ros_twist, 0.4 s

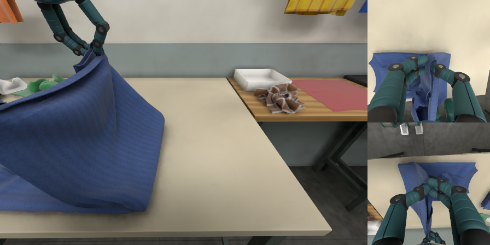R 314 202 997, 10 1 -100, -1 100 1, 0, tips 0 -4 142, 12 6 145, -12 5 144. L 556 197 998, 30 -11 -95, -3 -99 11, 0, tips 0 7 141, 12 -9 144, -12 -8 144. Base. Head 0 35. Camera 196 0 1058, 81 0 -58, 0 -100 0

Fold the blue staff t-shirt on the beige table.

right_twist: {linear: {x: 0.002, y: -0.002, z: -0.010}, angular: {x: -0.21, y: 0.11, z: -0.03}}
right_gripper: {position: 0.000}
right_thumb: {thumb_x: 0.000, thumb_y: 0.000, thumb_z: 0.000}
right_index: {index_x: 0.000, index_y: 0.000, index_z: 0.000}
right_middle: {middle_x: 0.000, middle_y: 0.000, middle_z: 0.000}
left_twist: {linear: {x: 0.003, y: -0.006, z: -0.009}, angular: {x: -0.09, y: -0.32, z: -0.04}}
left_gripper: {position: 0.000}
left_thumb: {thumb_x: 0.000, thumb_y: 0.000, thumb_z: 0.000}
left_index: {index_x: 0.000, index_y: 0.000, index_z: 0.000}
left_middle: {middle_x: 0.000, middle_y: 0.000, middle_z: 0.000}
cmd_vel: {linear: {x: 0.000, y: 0.001}, angular: {z: 0.000}}
head: {pan: 0.00, tilt: 0.00}
